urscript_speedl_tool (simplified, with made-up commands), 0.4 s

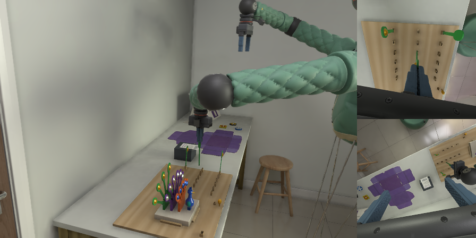R 343 24 1500, 0 100 0, -49 0 -87, 110. L 122 472 1334, 2 100 -3, 88 -3 -48, 2. Camera 688, 1 26 96, 100 -3 0

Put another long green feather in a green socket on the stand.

right: speedl(in_tool([0.000, 0.001, 0.000, 0.00, 0.00, 0.00]), a=5)
right: rq_move(0)
left: speedl(in_tool([-0.118, -0.003, -0.073, -0.08, -0.13, 1.50]), a=5)
left: rq_move(255)
